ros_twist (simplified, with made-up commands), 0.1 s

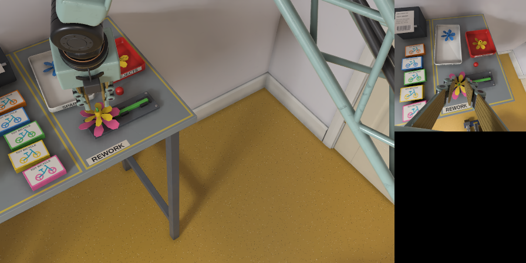R 850 135 99, 32 -11 -94, -33 -95 0, 32. Camera 164 361 871, 48 -38 -79, -58 -81 3

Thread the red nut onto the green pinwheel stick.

twist: {linear: {x: 0.068, y: -0.095, z: 0.025}, angular: {x: 0.08, y: 0.15, z: -0.09}}
gripper: {position: 0.032}
